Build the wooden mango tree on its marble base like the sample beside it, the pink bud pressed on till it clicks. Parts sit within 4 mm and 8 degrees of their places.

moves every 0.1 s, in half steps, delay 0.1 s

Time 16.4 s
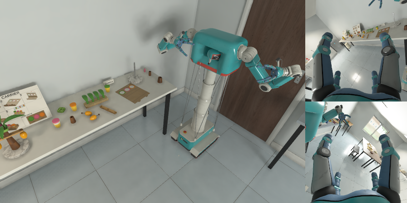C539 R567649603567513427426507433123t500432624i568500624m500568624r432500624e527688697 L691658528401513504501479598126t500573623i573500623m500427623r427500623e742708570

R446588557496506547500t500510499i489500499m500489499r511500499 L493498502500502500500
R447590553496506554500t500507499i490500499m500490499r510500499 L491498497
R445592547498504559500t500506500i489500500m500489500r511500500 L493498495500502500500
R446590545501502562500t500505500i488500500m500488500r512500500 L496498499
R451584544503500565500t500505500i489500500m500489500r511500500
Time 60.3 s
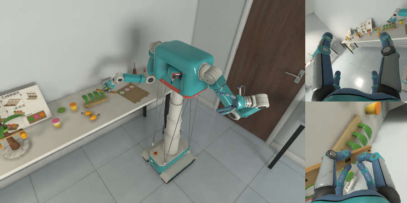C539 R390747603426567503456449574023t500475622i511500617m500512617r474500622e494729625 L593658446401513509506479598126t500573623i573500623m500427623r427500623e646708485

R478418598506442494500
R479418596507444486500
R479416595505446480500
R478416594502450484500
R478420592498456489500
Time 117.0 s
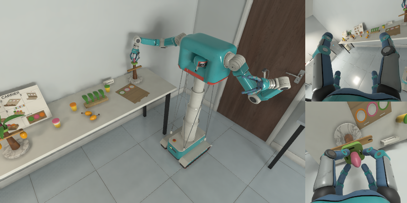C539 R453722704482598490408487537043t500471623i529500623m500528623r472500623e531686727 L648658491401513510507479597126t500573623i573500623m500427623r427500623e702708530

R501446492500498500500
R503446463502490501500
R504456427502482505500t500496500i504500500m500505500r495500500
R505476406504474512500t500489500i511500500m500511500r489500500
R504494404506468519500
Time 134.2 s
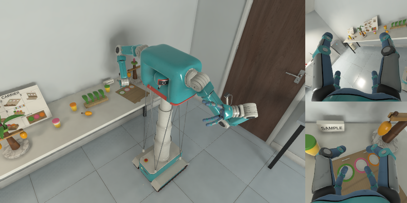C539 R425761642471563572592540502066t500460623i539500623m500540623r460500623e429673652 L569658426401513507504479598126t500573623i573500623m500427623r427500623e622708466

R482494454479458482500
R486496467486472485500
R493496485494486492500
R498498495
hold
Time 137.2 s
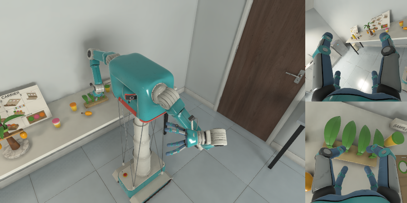C539 R372760593463576554593530521066t500460623i539500623m500540623r460500623e379667612 L518658384401513508505479598126t500573623i573500623m500427623r427500623e570708423

hold
R495496485494490492500 B500500500
R489496471490480481500
R484494456485472469500
R478494443482468460500
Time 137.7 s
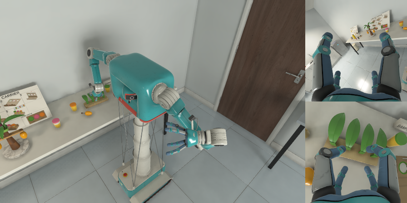C539 R370760588466582546593522529066t500460623i539500623m500540623r460500623e377662612 L518658384401513508505479598126t500573623i573500623m500427623r427500623e570708423

R473494438480470455500
R474494436478474454500
R471494431472474458500
R468496423468472465500
R467502414466468475500
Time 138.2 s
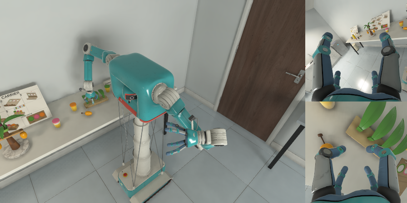C539 R364759569493598520585495553066t500460623i539500623m500540623r460500623e372655608 L518658384401513508505479598126t500573623i573500623m500427623r427500623e570708423

R467512414467468484500
R479526444477476492500
R493536476490488499500
R501526496
hold
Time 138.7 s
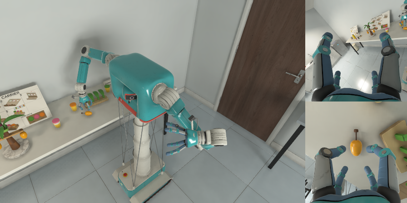C539 R358765554501600500572500569066t500460623i539500623m500540623r460500623e370661604 L517658384401513508505479598126t500573623i573500623m500427623r427500623e570708423

hold
hold
R503518503499500502500
R505540504
R505552504
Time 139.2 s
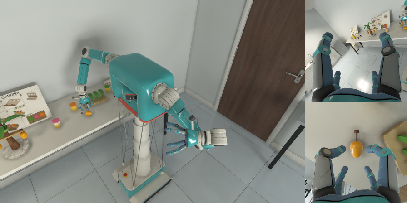C539 R359769554500600499572500569066t500460623i539500623m500540623r460500623e370665604 L518658384401513508505479598126t500573623i573500623m500427623r427500623e570708423

R501550503
R500542500
R500532500
R502520501
R502512501
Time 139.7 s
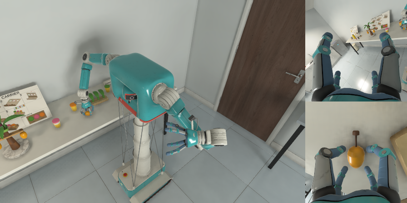C539 R359781554500600499572501569066t500460623i539500623m500540623r460500623e371673601 L517658384401513508505479598126t500573623i573500623m500427623r427500623e570708423

R500506500
hold
hold
Rt500504500i496500500m500496500r504500500
Rt500505500i495500500m500495500r505500500
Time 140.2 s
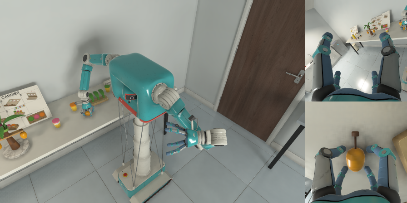C539 R359782554500600499572501569066t500460623i539500623m500540623r460500623e371674601 L517658384401513508505479598126t500573623i573500623m500427623r427500623e570708423

Rt500505500m500495500r505500500
Rt500505500i495500500m500495500r505500500
Rt500505500i496500500m500495500r505500500
Rt500505500i496500500m500495500r505500500
Rt500505500i496500500m500495500r505500500
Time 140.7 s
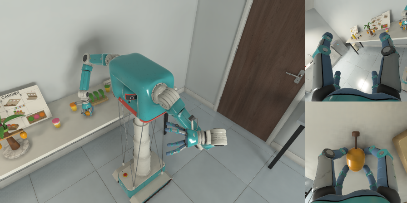C539 R359782554500600499572501569051t500468623i533500623m500532623r468500623e371674601 L517658384401513508505479598126t500573623i573500623m500427623r427500623e571708423

Rt500501500i499500500m500495500r505500500
Rt500499500i501500500m500497500r505500500
Rt500502499i498500499m500498499r502500499
Rt500509498i490500498m500491497r508500498
Rt500514495i482500494m500483493r515500494
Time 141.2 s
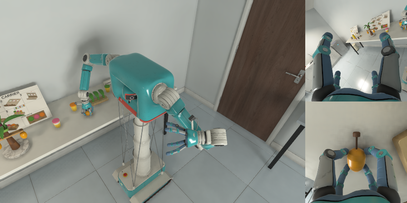C539 R359782554500600499572501569047t500469623i532500623m500530623r471500623e371674601 L518658384401513508505479598126t500573623i573500623m500427623r427500623e571708423

Rt500516495i479500493m500479492r520500492
hold
hold
R500486500
R500472500499500502500t500514494
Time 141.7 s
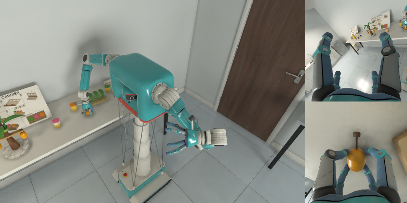C539 R359781554500600499572501569043t500471623i530500623m500528623r473500623e371673601 L517658384401513508505479598126t500573623i573500623m500427623r427500623e571708423

R496448505501500504500
R493428514503502510500
R486410527508504526500
R482404538513504541500
R479412541512504549500
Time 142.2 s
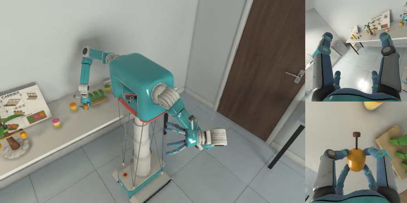C539 R356762560481598505572510568043t500471623i530500623m500528623r473500623e373658608 L517658384401513508505479598126t500573623i573500623m500427623r427500623e570708423

R479424541511502553500
R479434541509502554500
R476442543509504554500
R472452549509504554500
R469462553507504551500
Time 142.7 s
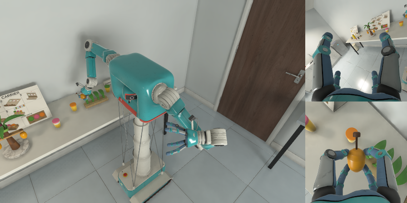C539 R348744572437576514562539568043t500471623i530500623m500528623r473500623e378650613 L518658384401513508505479598126t500573623i573500623m500427623r427500623e570708423

R473476546506506542500
R479488535505504529500
R489494519504502514500
hold
hold
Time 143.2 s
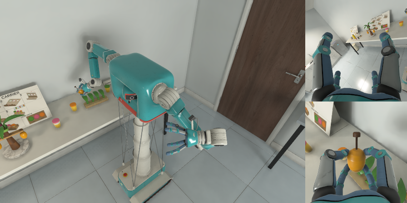C539 R343741580422559519554550568043t500471623i530500623m500528623r473500623e379652614 L518658384401513508505479598126t500573623i573500623m500427623r427500623e570708423

R501500498500500500500i480499493m501481493r518499493
Ri480499493m501481493r518499493 B497500500
R500498500i480499493m501481493r518499493 B492500500
Rt500514495i480499493m501480493r518499493 B487500500
Ri480499493m501481493r518499493 B482500500
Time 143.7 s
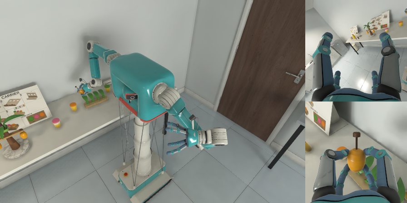C539 R345741582422559519554550568043t500471623i530500623m500528623r473500623e382652616 L520658385401513508505479598126t500573623i573500623m500427623r427500623e573708425

Ri480499493m502480493r518499493 B476500500
Ri480499493m502480493r518499493 B471500500
Ri480499493m502480493r519499493 B466500499
Ri480499493m502480493r519499493 B461500499
Ri480499492m502480492r518499492 B456500499
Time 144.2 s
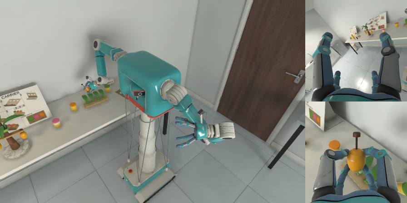C539 R358741593422559519554550568043t500471623i530500623m500528623r473500623e395652627 L533658396401513508505479598126t500573623i573500623m500427623r427500623e586708436

Ri480499492m502480492r518499492 B451500499
Ri480499493m502480492r518499493 B448500499
Ri480499493m502480492r518499493 B444500499
Ri480499493m502480492r518499493 B440500499
Ri480499493m502480492r518499493 B437500498
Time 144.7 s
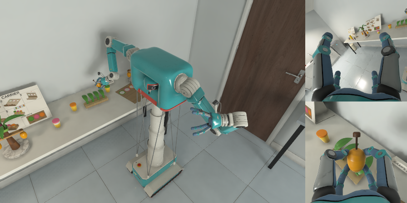C539 R381741611422559519554550568043t500471623i530500623m500528623r473500623e418652646 L556658415401513508505479598126t500573623i573500623m500427623r427500623e609708454

Ri480499493m502480492r518499493 B435500498
Ri480499493m502480492r518499493 B432501498
Ri480499493m502480492r518499493 B429501498
Ri480499493m502480492r518499493 B428500499
Ri480499493m502480492r518499493 B427500500
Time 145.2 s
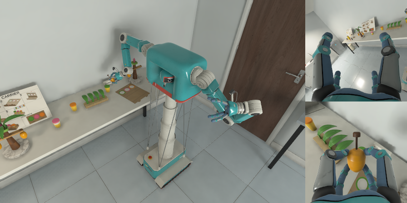C539 R411741636422559519554550568043t500471623i530500623m500528623r473500623e447652670 L585658438401513509506479598126t500573623i573500623m500427623r427500623e638708477

Ri480499493m502480492r518499493 B427500500
Ri480499493m502480492r518499493 B427500499
Ri480499493m502480492r518499493 B426500499
Ri480499493m503480492r518499493 B427500499
Ri480499493m503480492r518499493 B428501499
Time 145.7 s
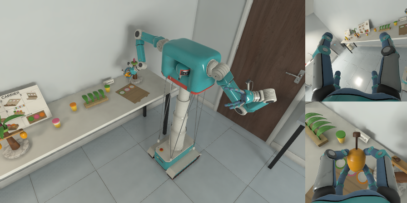C539 R443741661422559519554550567043t500471623i530500623m500528623r473500623e479652695 L616658464401513509506479598126t500573623i573500623m500427623r427500623e669708503

Ri480499493m503480492r518499493 B429501499
Ri480499493m503480492r518499493 B431500500
Ri480499493m503480492r518499493 B434500501
Ri480499493m503480492r518499493 B436500501
Ri480499493m503480492r518499493 B439500500
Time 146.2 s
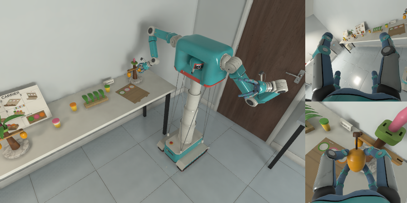C539 R472741685422559520555550567043t500471623i530500623m500528623r473500623e508652719 L645658487401513509506479598126t500573623i573500623m500427623r427500623e698708526

Ri480499492m503480492r518499493 B442500500
Ri480498492m503480492r518498493 B445500500
Ri480498492m503480492r518498493 B450500500
Ri480498492m503480492r518498493 B454500500
Ri480498492m503480492r518498493 B458500500
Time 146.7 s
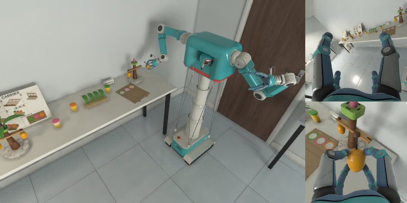C539 R495741703422559520555550567043t500471623i530500623m500528623r473500623e531652737 L667658505401513509506479598126t500573623i573500623m500427623r427500623e721708544

Ri480498492m503480492r518498493 B463500500
Ri480498492m503480492r518498493 B469500500
Ri480498492m503480492r518498493 B474500500
Ri480498492m503480492r518498493 B479500500
Ri480498492m503480492r518498493 B484500500
